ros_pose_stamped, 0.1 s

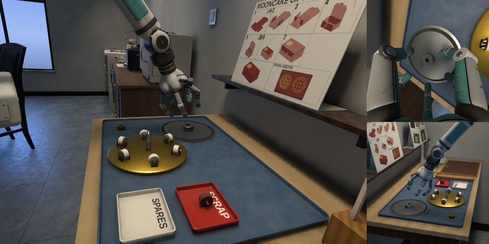R 658 -75 113, 45 -6 -89, -55 76 -33, 89, tips 0 -58 147, 47 -15 147, 29 40 147, -29 40 147, -46 -15 147. Camera 160 -697 342, 59 73 -34, 79 -61 7
pose: {position: {x: 0.6578, y: -0.0754, z: 0.1130}, orientation: {x: -0.327, y: 0.916, z: -0.107, w: 0.206}}
gripper: {position: 0.0889}
thumb: {thumb_x: 0.0000, thumb_y: -0.0581, thumb_z: 0.1470}
index: {index_x: 0.0465, index_y: -0.0152, index_z: 0.1468}
middle: {middle_x: 0.0290, middle_y: 0.0402, middle_z: 0.1469}
ring: {ring_x: -0.0293, ring_y: 0.0402, ring_z: 0.1470}
little: {little_x: -0.0464, little_y: -0.0150, little_z: 0.1470}

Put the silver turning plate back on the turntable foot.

pose: {position: {x: 0.6709, y: -0.0616, z: 0.0939}, orientation: {x: -0.409, y: 0.883, z: -0.119, w: 0.199}}
gripper: {position: 0.0747}
thumb: {thumb_x: 0.0000, thumb_y: -0.0491, thumb_z: 0.1470}
index: {index_x: 0.0415, index_y: -0.0132, index_z: 0.1468}
middle: {middle_x: 0.0260, middle_y: 0.0352, middle_z: 0.1469}
ring: {ring_x: -0.0262, ring_y: 0.0352, ring_z: 0.1470}
little: {little_x: -0.0415, little_y: -0.0130, little_z: 0.1470}
